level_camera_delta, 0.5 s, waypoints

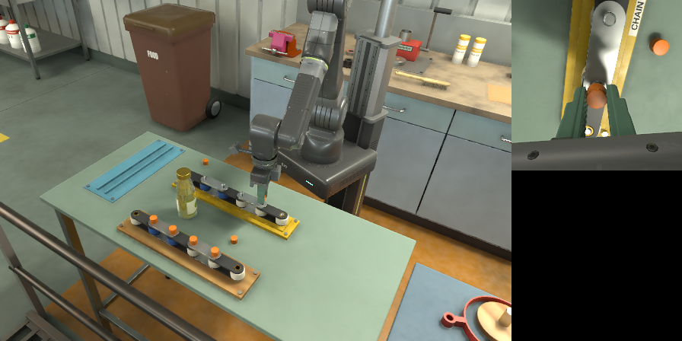R 42 744 854, 0 100 1, 29 -1 96, 19. Base. Camera 1689, 2 61 80, 100 -3 0

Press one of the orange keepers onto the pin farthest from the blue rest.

R501524501500500500481 B500500500
